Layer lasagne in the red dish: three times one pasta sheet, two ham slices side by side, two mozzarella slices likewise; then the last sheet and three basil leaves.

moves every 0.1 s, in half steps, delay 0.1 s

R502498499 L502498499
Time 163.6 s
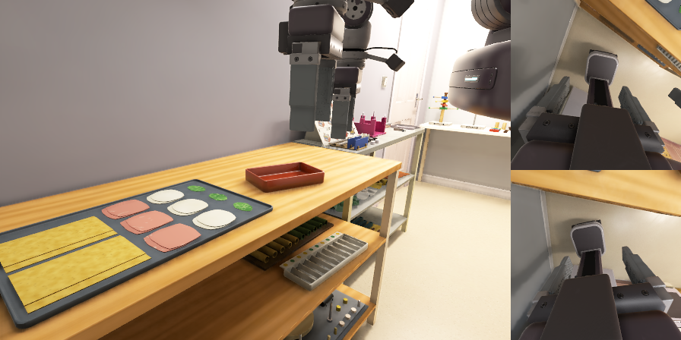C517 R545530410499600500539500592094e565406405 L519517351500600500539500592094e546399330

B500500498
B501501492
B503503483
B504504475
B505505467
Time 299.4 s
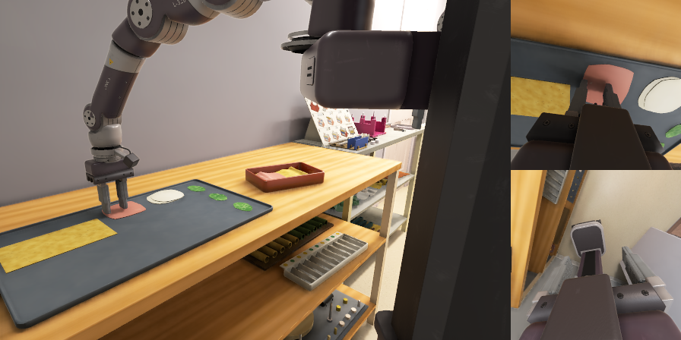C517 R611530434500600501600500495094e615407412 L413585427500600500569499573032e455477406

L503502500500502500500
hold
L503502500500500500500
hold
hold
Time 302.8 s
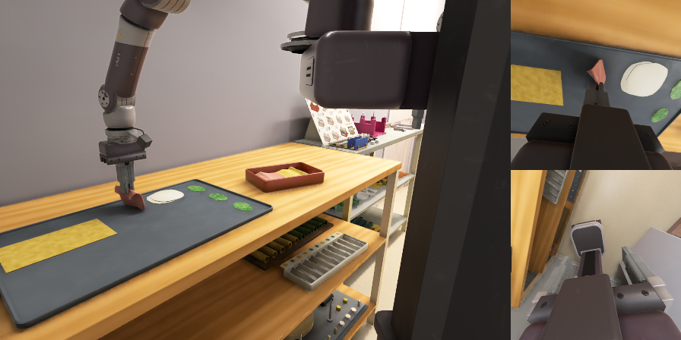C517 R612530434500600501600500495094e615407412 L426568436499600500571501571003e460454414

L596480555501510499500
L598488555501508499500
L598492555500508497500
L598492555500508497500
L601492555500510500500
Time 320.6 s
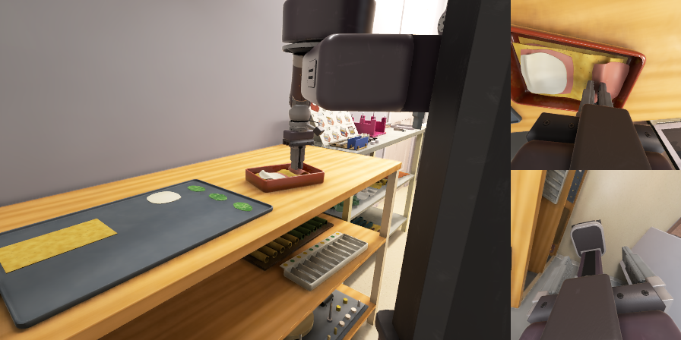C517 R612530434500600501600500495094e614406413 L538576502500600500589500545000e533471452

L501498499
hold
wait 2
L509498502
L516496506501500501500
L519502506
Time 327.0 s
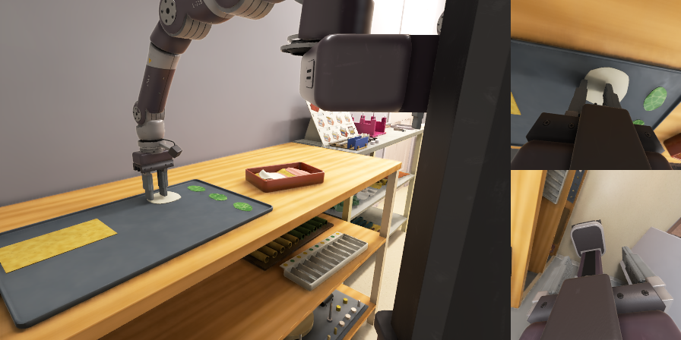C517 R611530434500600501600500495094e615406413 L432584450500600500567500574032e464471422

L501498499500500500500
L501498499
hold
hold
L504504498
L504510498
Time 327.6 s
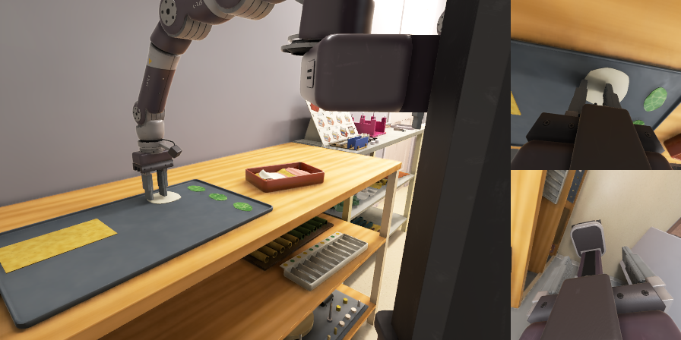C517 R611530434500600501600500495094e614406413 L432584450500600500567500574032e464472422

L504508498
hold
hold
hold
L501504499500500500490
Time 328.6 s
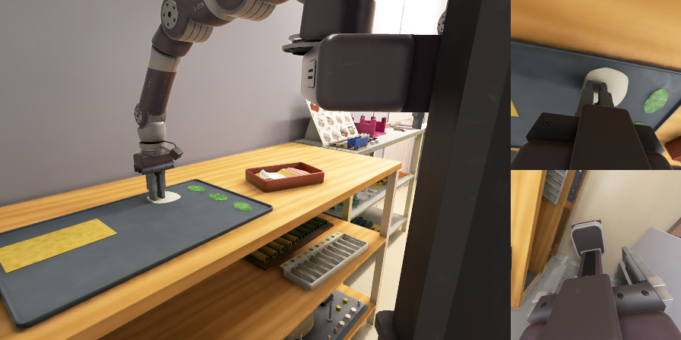C517 R612530434500600501600500495094e614406413 L432585451500600500567500574011e465473423

L506504500500500500494
hold
hold
L504504498
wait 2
L504496498
L504488498
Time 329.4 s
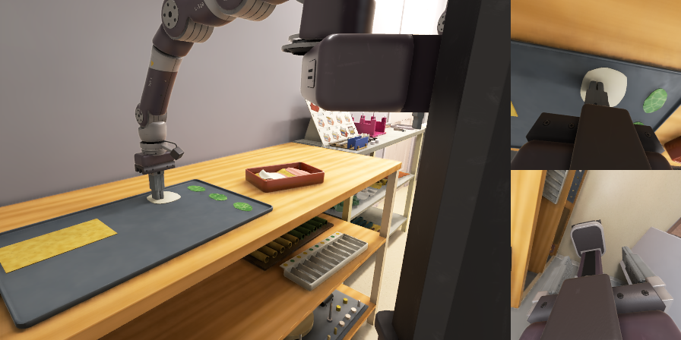C517 R611530434500600501600500495094e614406413 L433585451500600500567500574001e465472423

L500486497
L498488493500500500531
L499494492
hold
hold
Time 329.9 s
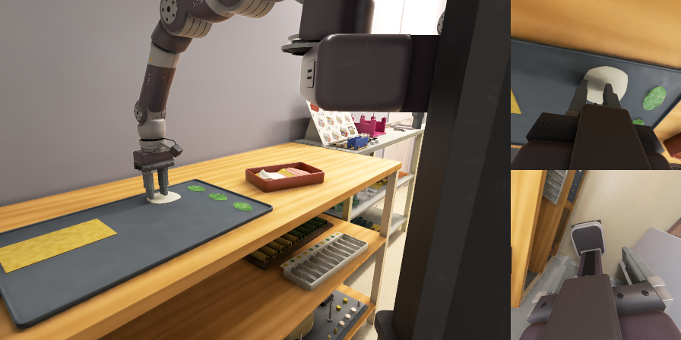C517 R612530434500600501600500495094e614406413 L432583450500600500567500574032e465470423

hold
L501498499
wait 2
L501508496
L501516496
hold
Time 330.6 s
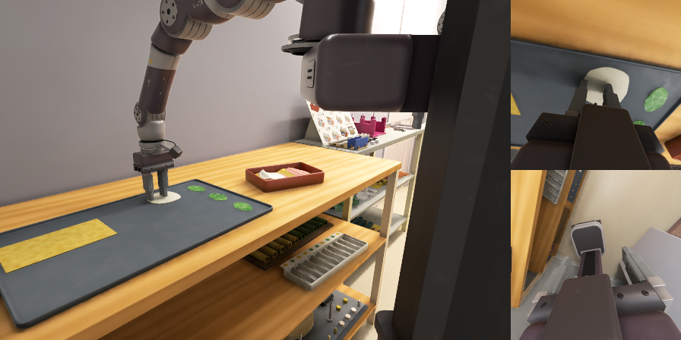C517 R612530434500600501600500495094e614406413 L432585450500600500567500574032e465472422

L503504497
hold
hold
L503504497501498499490
L504506498501498499490
L504506501500500500490
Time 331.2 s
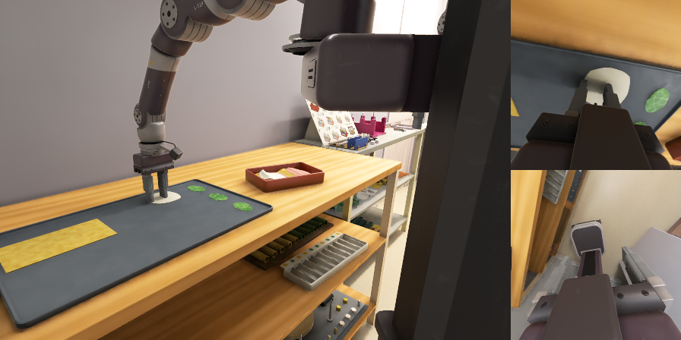C517 R612530434500600501600500495094e614406413 L432585450500600501567499574022e464473422

L504506501500502500490
L506506500
L506506500500500500493
L506506500499500499493
L506506500
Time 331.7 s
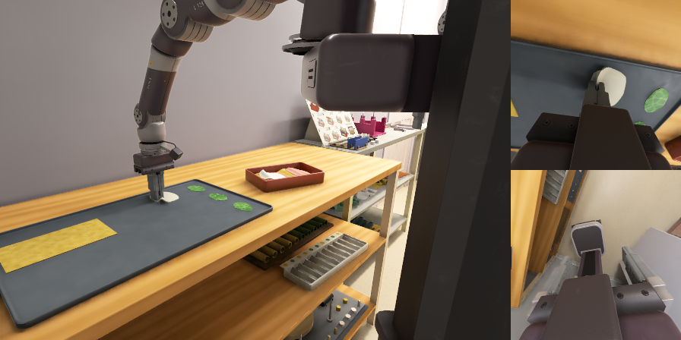C517 R612530434500600501600500495094e614406413 L432585450500600500567500574004e465473422

L507506501
hold
L507506501
hold
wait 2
L514476505
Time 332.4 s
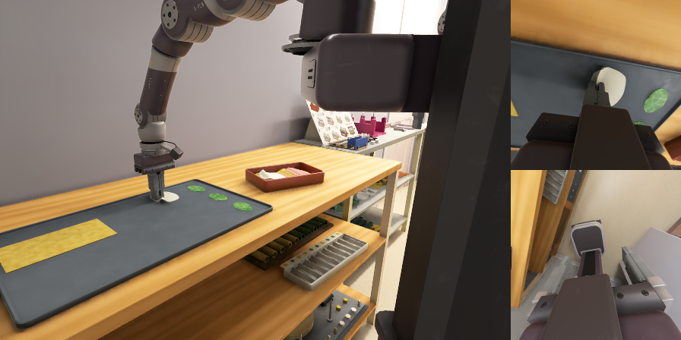C517 R612530434500600501600500495094e614406413 L433585450500600500567500574004e465473423

L526444510
L542422519
L563420526
L579436535500506500500
L589458541500512500500
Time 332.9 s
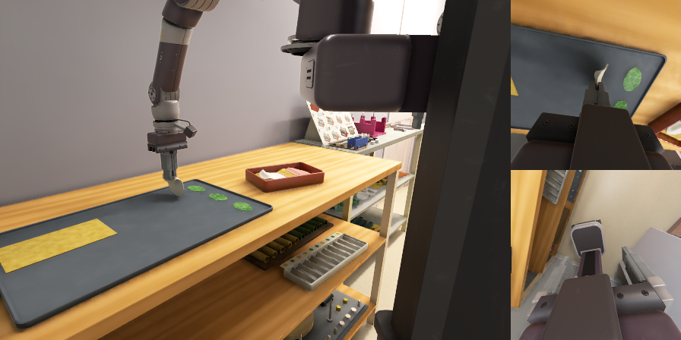C517 R612530434500600501600500495094e615406413 L445568457500600500569500573004e472453429

L596476545500512497500
L598486546500512497500
L601490546500512500500
L602490545500510500500
L601488546501510499500
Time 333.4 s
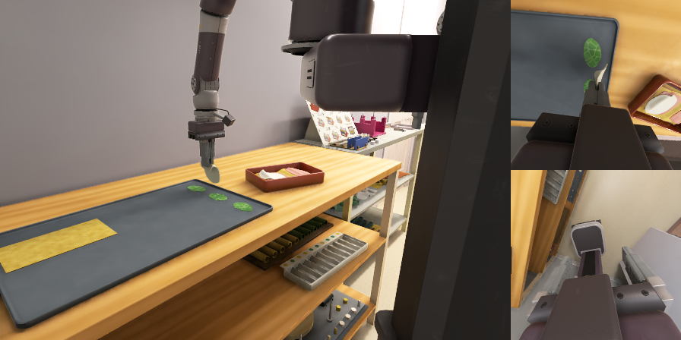C517 R611530434500600501600500495094e614406413 L471565470500600500576500565004e488446439

L601488546501512499500
L601488546501512499500
L602490548501512499500
L599490548499512499500
L599490548499512499500
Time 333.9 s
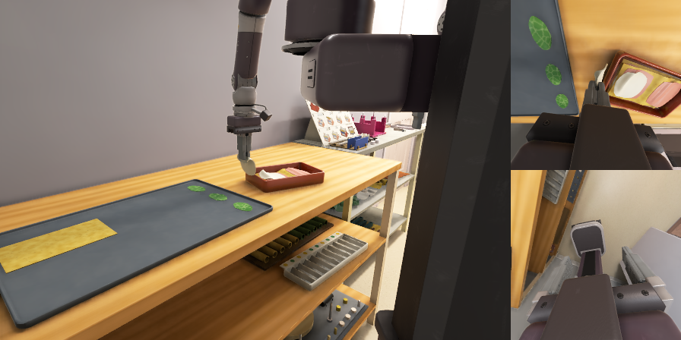C517 R612530434500600501600500495094e614406413 L498562483500600500583500556004e507446447

L601492546501512499500
L601496546501510499500
L601496546501508499500
L602498548501506499500
L599500548501506499500
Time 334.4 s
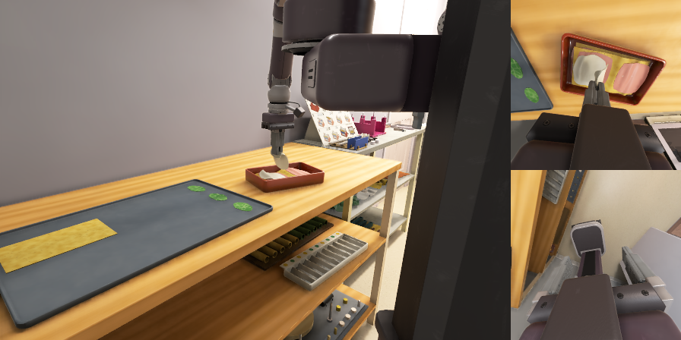C517 R612530434500600501600500495094e614406413 L525561496500600500587500549004e525451451

L596502545501508499500
L580502539501506499500
L560502529501504499500
L533500514
L511498502
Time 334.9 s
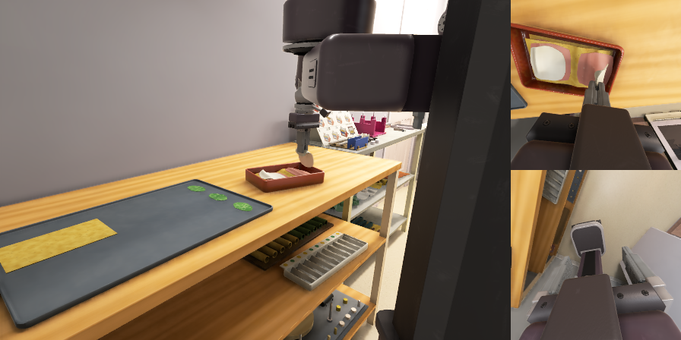C517 R612530434500600501600500495094e614406413 L543562505500600500589500545004e536461451

hold
hold
hold
hold
L487514491
L471530485
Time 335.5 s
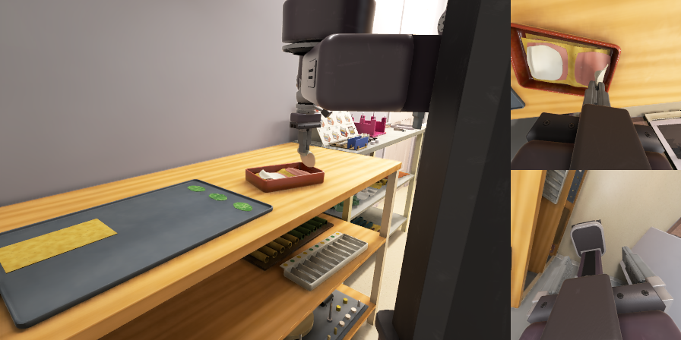C517 R612530434500600501600500495094e614406413 L543563505501600500589499545004e535461451

L466536481500502500500
L468530482
L466528481
L471528482
L482526490
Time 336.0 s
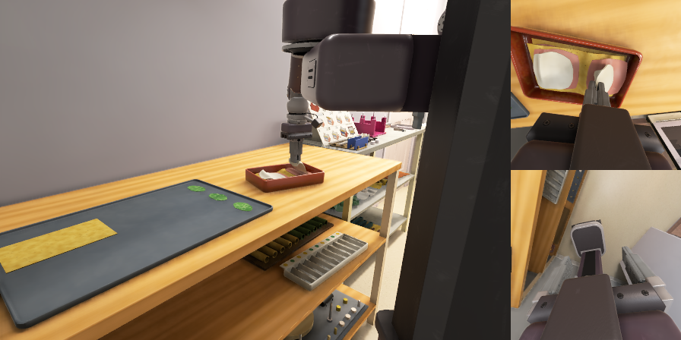C517 R612530434500600501600500495094e614406413 L534572500501600500589499545004e530465452

L500526497
L509524502
L513520503501500501512
L507512501
L500502497500500500522
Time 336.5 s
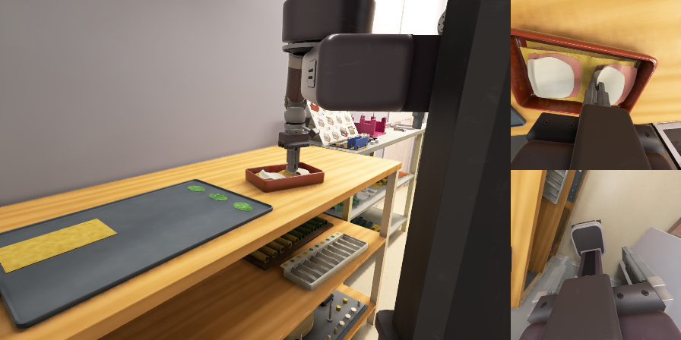C517 R612530434500600501600500495094e614406413 L534579500500600500590500545016e531472451

L496498496
hold
hold
L500498497
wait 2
L498466496
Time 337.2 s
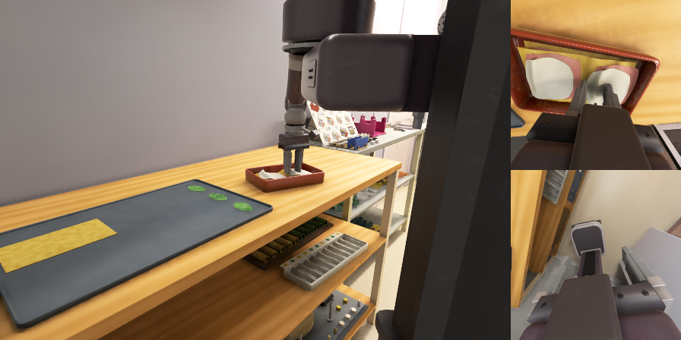C517 R612530434500600501600500495094e614406413 L534579500500600500589500545032e530472452

L490438491
L464442471500496500500
L437462447500494500500
L421480435500492500500
L415494430499492501500
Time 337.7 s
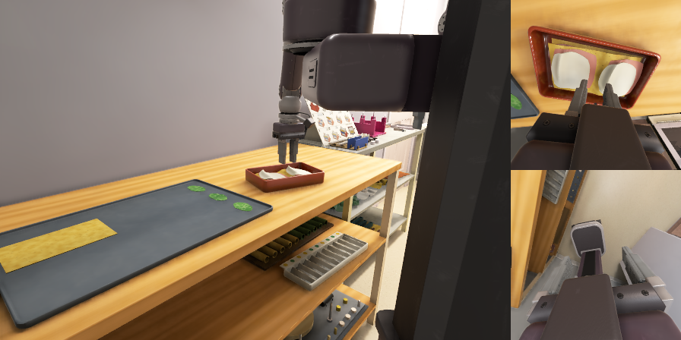C517 R612530434500600501600500495094e614406413 L524568493501600501588499547032e523454450

L413500429499492501500
L415502430500492500500
L416502429500492500500
L416500429499492501500
Re501500499 L415500430499492501500e431486482
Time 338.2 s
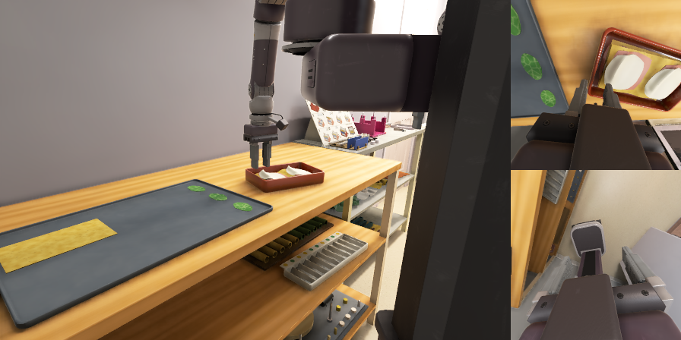C517 R612530434500600501600500495094e614406413 L501569474501600501584499554032e505447445

L415500430499492501500
L413502429499492501500
L415502427499492501500
L415500430499492501500
L416502429500492500500
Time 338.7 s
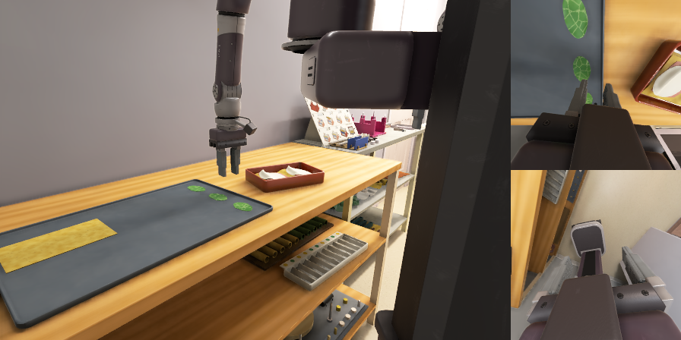C517 R612530434500600501600500495094e614406412 L477569456500600501580499560032e485445436

L415502430500492500500
L415500430499492501500
L415500430499492501500
L416502432499492501500
L415502430499492501500
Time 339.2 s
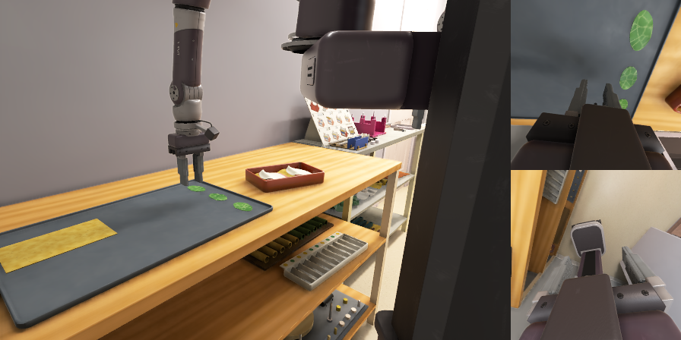C517 R611530434500600501600500495094e614406413 L454570438501600500575499566032e468447421

L415500430500492503500
L415500430500490503500
L415502430499490501500
L415508430499490501500
L416516432499490501500
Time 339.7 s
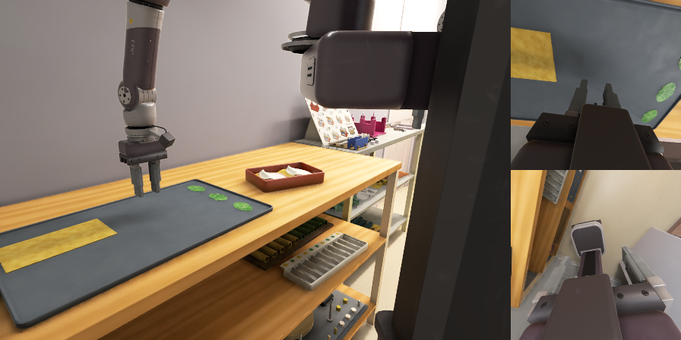C517 R612530434500600501600500495094e615406413 L428572418501600501569499572032e455451404

L419530434
L425542439
L443546453
L463542467
L482526484
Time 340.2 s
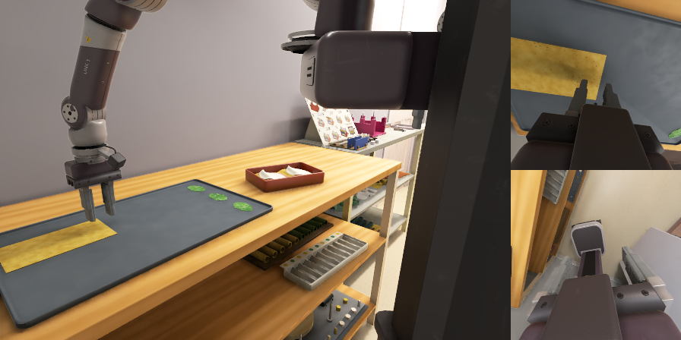C517 R611530434500600501600500495094e615406413 L412581405501600500567499574032e450468393

hold
L501498499
hold
L501500499
L501508499
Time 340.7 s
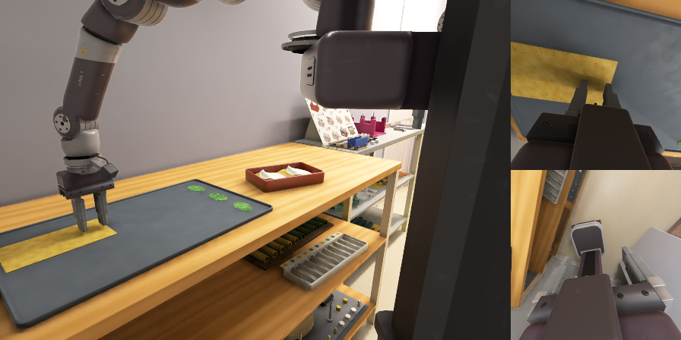C517 R612530434500600501600500495094e615407413 L410583404500600500567500574032e450469392

L503512500
L503508500
hold
hold
hold
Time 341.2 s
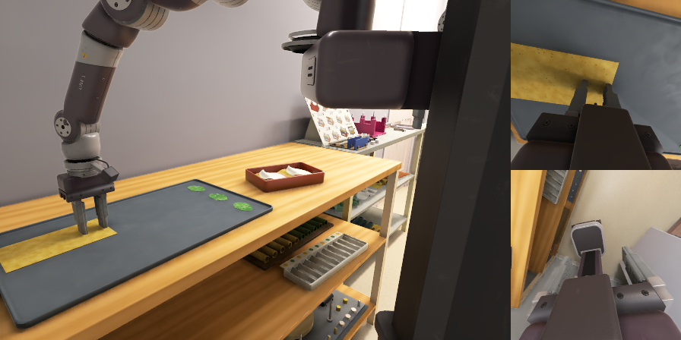C517 R612530434500600501600500495094e614407413 L410585404500600500567500574032e450471392

L501504499501500499490
L501504499501500499490
L501504499500500500490
L503504497500500500490
L503504497501500499490
